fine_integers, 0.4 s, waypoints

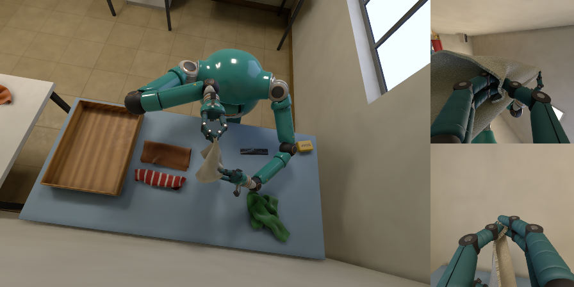R 483 -62 523, 96 18 20, 18 -98 1, 0, tips 0 -4 145, 12 0 144, -12 6 148. L 538 -8 294, -2 -80 59, 0 60 80, 0, tips 0 5 141, 12 -9 144, -12 -8 144. Base. Camera 756 -87 1117, -38 5 -92, -12 99 10
48342,-6200,52340,-18970,-1839,-23271,0,0,-447,14530,1152,46,14446,-1151,612,14754,53796,-752,29369,9334,-167,-47,0,0,540,14116,1152,-863,14371,-1151,-836,14356,0,0,0

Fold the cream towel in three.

48338,-6204,52360,-18953,-1835,-23285,0,0,2155,12897,1151,-1560,13556,-1151,-1639,13503,53798,-789,29347,9330,-166,-49,0,0,-1059,13223,1151,473,13805,-1152,499,13790,1,4,1
